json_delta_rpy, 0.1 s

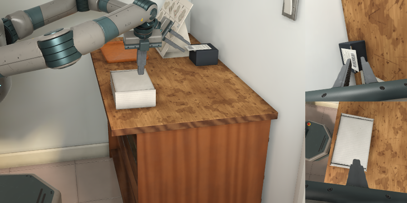R 668 -106 142, -5 34 -94, 99 16 0, 0. L 883 371 86, 80 14 -58, -57 -10 -81, 30. Base. Camera 658 -1578 682, 3 91 -41, 100 -4 0

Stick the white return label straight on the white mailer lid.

{"left": {"position": {"x": 2.7, "y": 0.3, "z": 5.1}}}
